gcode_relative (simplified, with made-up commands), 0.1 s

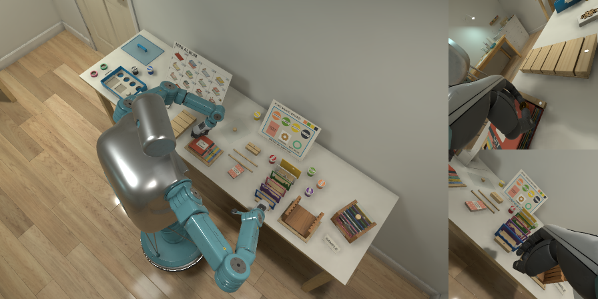R 329 -361 972, 0 0 -100, 95 30 0, 11, tips 15 33 125, 22 60 126, 4 60 125. L 369 210 828, 0 0 -100, 97 -24 0, 5, tips 18 -32 106, 18 -60 108, 7 -45 63. Base. Camera -90 -664 2438, 28 40 -87, 82 -57 1

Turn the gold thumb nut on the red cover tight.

T1 G91 G1 X0.0 Y0.0 Z0.0 A0.0 B0.0 C0.0 S11.5
T2 G91 G1 X0.4 Y0.2 Z0.0 A-0.1 B0.1 C-0.2 S0.0
